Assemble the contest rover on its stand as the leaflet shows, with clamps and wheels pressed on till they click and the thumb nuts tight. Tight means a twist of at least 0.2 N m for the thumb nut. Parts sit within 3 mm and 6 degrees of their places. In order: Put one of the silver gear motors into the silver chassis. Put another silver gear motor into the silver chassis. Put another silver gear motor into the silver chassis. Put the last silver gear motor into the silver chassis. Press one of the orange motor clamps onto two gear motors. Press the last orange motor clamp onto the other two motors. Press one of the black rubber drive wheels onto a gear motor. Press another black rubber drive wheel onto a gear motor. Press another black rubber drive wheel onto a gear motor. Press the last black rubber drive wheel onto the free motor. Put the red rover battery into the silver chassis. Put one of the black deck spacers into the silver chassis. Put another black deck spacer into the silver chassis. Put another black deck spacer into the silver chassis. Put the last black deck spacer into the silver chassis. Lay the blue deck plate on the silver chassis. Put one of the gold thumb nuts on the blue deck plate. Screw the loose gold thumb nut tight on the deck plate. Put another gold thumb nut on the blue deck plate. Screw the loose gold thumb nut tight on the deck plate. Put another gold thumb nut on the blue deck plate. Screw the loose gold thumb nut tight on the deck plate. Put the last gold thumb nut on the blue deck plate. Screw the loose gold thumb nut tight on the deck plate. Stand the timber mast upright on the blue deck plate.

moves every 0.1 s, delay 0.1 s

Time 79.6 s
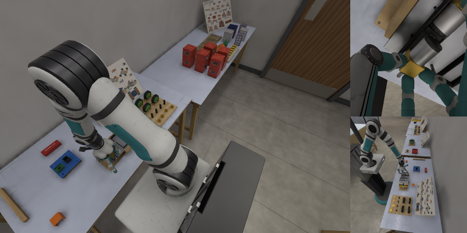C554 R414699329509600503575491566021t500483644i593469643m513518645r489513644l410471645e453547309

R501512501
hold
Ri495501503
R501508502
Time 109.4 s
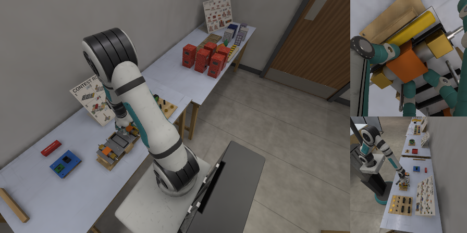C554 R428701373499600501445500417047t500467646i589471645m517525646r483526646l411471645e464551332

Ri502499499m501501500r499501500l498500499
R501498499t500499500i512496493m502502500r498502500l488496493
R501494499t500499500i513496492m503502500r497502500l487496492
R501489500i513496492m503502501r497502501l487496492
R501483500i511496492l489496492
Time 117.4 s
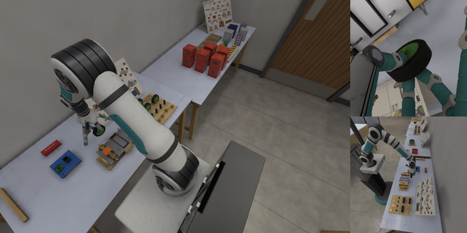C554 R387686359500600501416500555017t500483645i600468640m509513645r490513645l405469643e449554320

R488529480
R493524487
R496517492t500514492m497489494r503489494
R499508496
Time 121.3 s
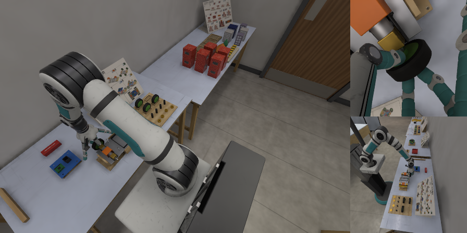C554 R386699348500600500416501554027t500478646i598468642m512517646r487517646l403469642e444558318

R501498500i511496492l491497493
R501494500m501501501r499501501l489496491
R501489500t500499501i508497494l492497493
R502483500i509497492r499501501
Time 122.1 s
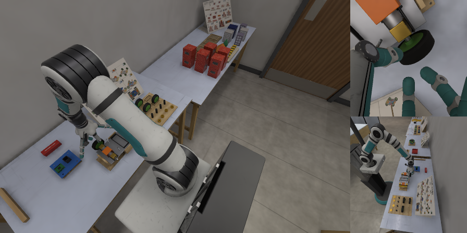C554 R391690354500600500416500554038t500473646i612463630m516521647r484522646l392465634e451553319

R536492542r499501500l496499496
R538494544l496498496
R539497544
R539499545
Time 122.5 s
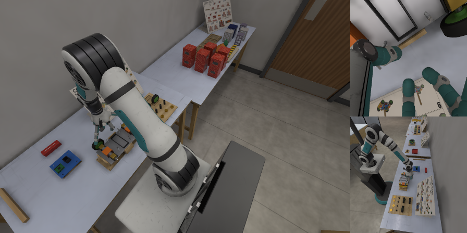C554 R406687373500600499416500554040t500472647i612463629m517522647r483523646l388463630e459551327

R538499545
R538499545501499500500
R539499544
R539500544
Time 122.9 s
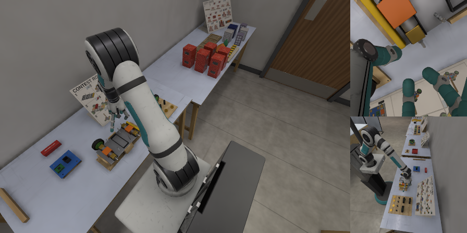C554 R423687392500600499415500553040t500472647i612463629m517522647r483523646l388463629e466552336

R538500544
R538504543
R537509542
R533513538
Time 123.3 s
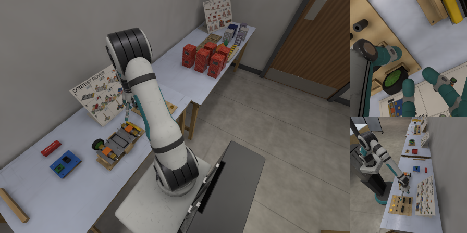C554 R439690412500600499415500553040t500472647i612463629m517522647r483523646l388463629e473557346

R529515533
R522512524
R514507515
R507503507
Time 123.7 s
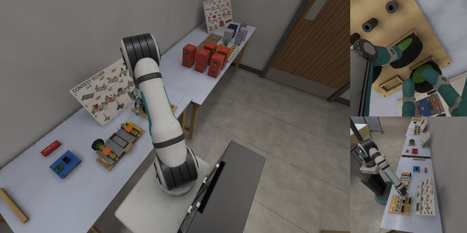C554 R448695423500600499415500553040t500472647i612463629m517522647r483523646l388463629e476564353

hold
hold
hold
hold
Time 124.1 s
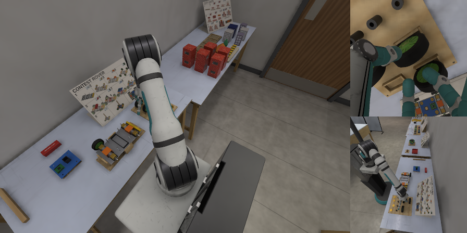C554 R449696424500600500415500553040t500472647i612463629m517522647r483523646l388463629e476564354

hold
R499499498
R499499497
hold
hold
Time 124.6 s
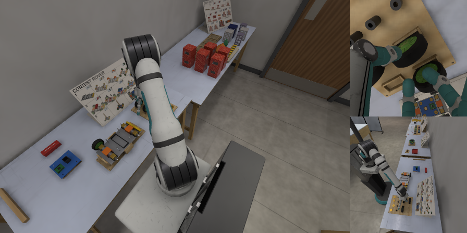C554 R449696423500600500415500553040t500472647i612463629m517522647r483523646l388463629e476564353

hold
R501507500500501500500t500503500m498497500r502498500
R501516501500502500500t500502499m499498499r501499499
R500519501t500507497i497501503m496495498r504495498l503501503
R500517500t500502500i501500500m498498500r501498500l499500500
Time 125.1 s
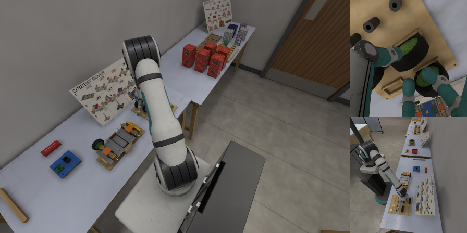C554 R449700424500600500416500555036t500474646i612463629m515520646r485521646l388463629e475568356

R500509499t500502501m498498501r502498501
R501502498t500501502m499498501r501498501
Rt500501500m499499500r501499500
R501499499t500507497i498501501m496494497r504495497l502501502
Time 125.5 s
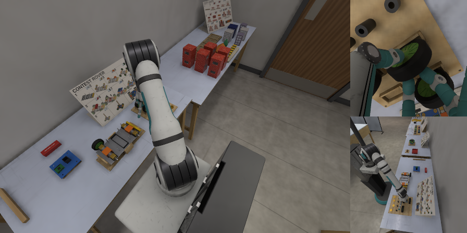C554 R449704424500600500416500554029t500478647i612464630m513518647r487519646l388463630e475569357

Rt500502500i501500499m498498500r501498500l499500499
Rt500503501m498497501r502497501
Rt500497501m501502501
Rr502497500
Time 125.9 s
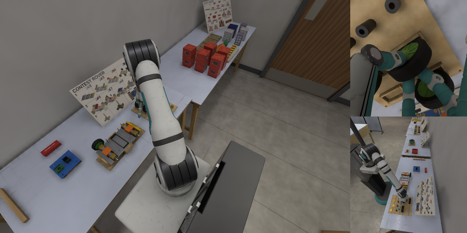C554 R449704424500600500416500554023t500481646i610464632m511515647r488516647l389464631e475569357

Rt500497500r503496500
Rr503496500
Rr503496500
Rr503495499
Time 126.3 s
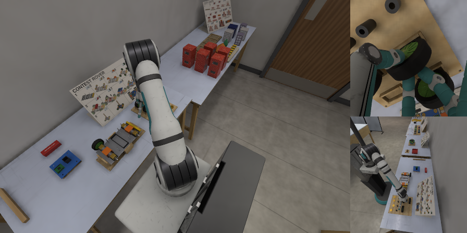C554 R449704424500600500416500554023t500478646i611464631m512517647r491513647l389464631e475569357

Rt500504499m498497499r502497498l499500499
Rt500510495i499500501m495493496r505493495l501500501
Rt500516491i496501503m492489493r507490492l504501504
Ri493502505m493490494r507488492l506502505
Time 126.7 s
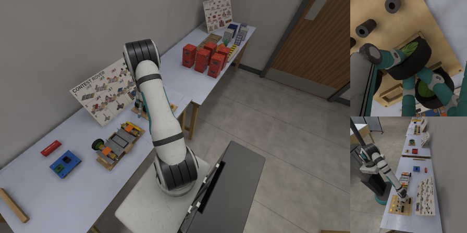C554 R449704424500600500416500554017t500480646i610464632m509513644r493512646l390464632e475569357

Ri493502505m495493496r507487492l507502506
Ri494502505l506502505
Ri494502504r506487492l506502504
Ri494502504l504501503
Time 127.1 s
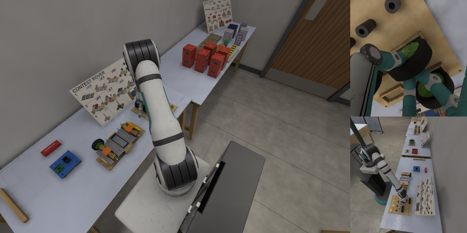C554 R449704424500600500416500554015t500481645i603467638m508512644r494511646l397467638e475569357

R500498499
R500494499i494502503r506486492l503501502
R501488499t500513494i494502503l501500500
R501482499
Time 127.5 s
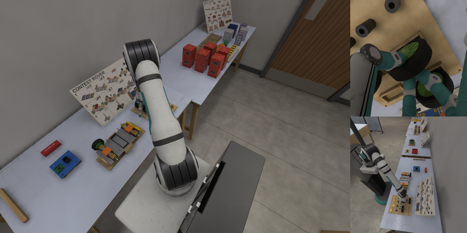C554 R449703424500600500416500554015t500481645i595469642m508512644r493511646l402468641e475568356

R500477499i495502502l501501501
R500472496t500513493i496501502r505486491l504502503
R501469490
R501472477l500500499
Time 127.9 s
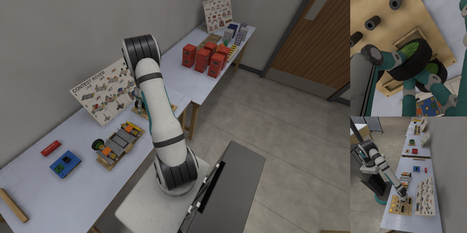C554 R449692423500600500416500554015t500481646i590471645m508512644r493511646l403469642e477560351

R501479463
R500489450m497493496l499500499
R500496443499500499500l504501502
R501499440l506502503
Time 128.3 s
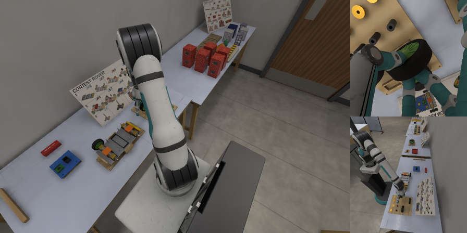C554 R449685405500600500416500554015t500481646i589471645m508512644r493511646l403469642e478549338

R501499440
R501499440499499499500r505486492l504501502
R501500441
R501504446
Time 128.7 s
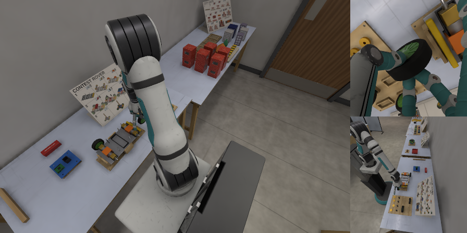C554 R449685379502600500416502554015t500481646i589471645m508512644r493511646l410471645e479541325

R502510453
R502519466
R501526479
R501526490499500500500
